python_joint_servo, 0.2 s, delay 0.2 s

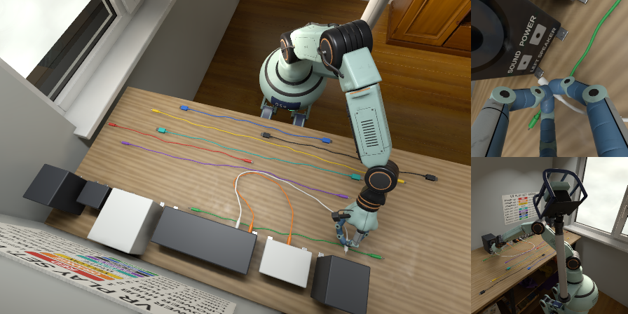R joints -33 33 80 127 -32 70, 635 315 829, 63 1 -78, -78 0 -63, 0, tips 0 -3 140, 10 2 144, -9 2 144. Torso joints 97. Base. Camera 795 49 1649, -38 -18 -91, -31 95 -6
arm.servo_j([-0.580, 0.578, 1.388, 2.223, -0.557, 1.222])
arm.gripper.move(0.000)
arm.move_thumb(0.000, -0.003, 0.140)
arm.move_index(0.010, 0.002, 0.144)
arm.move_middle(-0.009, 0.002, 0.144)
torso.move(0.097)
base.move(0.000, 0.000, 0.000)

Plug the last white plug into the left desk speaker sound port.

arm.servo_j([-0.578, 0.604, 1.342, 2.228, -0.581, 1.227])
arm.gripper.move(0.024)
arm.move_thumb(0.000, 0.012, 0.129)
arm.move_index(-0.020, -0.012, 0.118)
arm.move_middle(0.021, -0.012, 0.119)
